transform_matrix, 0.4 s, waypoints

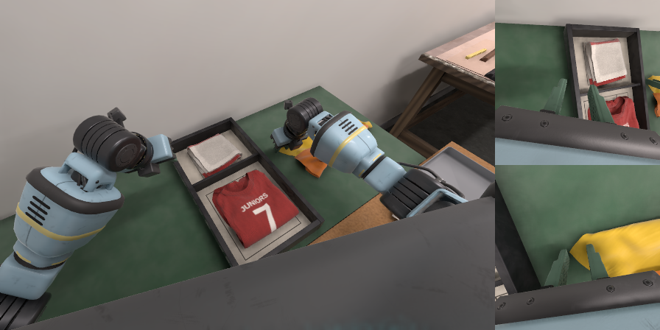R 611 -271 817, 33 6 -94, 16 -99 -1, 30. L 531 89 957, 49 -19 -85, -3 -98 20, 36. Base. Head -15 52. Camera 130 -19 1398, 59 -16 -79, -26 -97 0
right matrix: 0.929 0.163 0.333 0.611 0.150 -0.987 0.064 -0.271 0.339 -0.009 -0.941 0.817; gripper: 0.030
left matrix: 0.869 -0.033 0.494 0.531 0.072 -0.979 -0.193 0.089 0.489 0.203 -0.848 0.957; gripper: 0.036
base: 0.000 0.000 0.000
head: -0.263 0.909

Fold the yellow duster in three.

right matrix: 0.928 0.163 0.334 0.611 0.150 -0.987 0.064 -0.271 0.340 -0.009 -0.941 0.813
